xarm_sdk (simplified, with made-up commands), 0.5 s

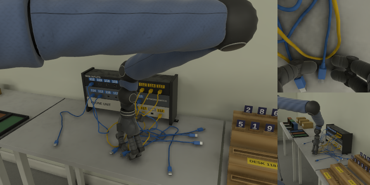R 547 -377 2, -7 2 -100, -60 -80 3, 26, tips 0 -25 158, 15 23 159, -15 25 160. Base. Camera -197 -680 624, 87 29 -39, 30 -95 -4
arm.set_servo_cartesian([546.8, -377.2, 2.2, 178.4, 4.0, -37.2])
arm.set_gripper_position(147)
arm.move_thumb(0.0, -24.7, 158.0)
arm.move_index(15.2, 23.5, 159.2)
arm.move_middle(-15.2, 24.7, 160.4)
base.move(0.0, 0.0, 0.0)

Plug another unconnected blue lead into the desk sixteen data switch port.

arm.set_servo_cartesian([545.3, -376.8, -0.8, 178.5, 4.2, -37.2])
arm.set_gripper_position(101)
arm.move_thumb(0.0, -21.2, 158.8)
arm.move_index(15.2, 20.0, 160.5)
arm.move_middle(-15.2, 19.7, 160.4)
